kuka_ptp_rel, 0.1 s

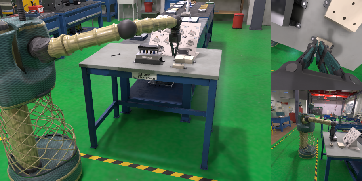R joints 113 49 58 60 110 85 -30, 894 -575 113, 0 0 -100, 59 -81 0, 7. Torso joints 552. Base. Camera -621 -1765 706, 62 66 -42, 72 -69 -3

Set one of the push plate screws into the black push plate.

PTP_REL {A1 1.03, A2 -0.03, A3 0.68, A4 1.91, A5 -0.23, A6 0.86, A7 -5.59}
GRIP(0.0)
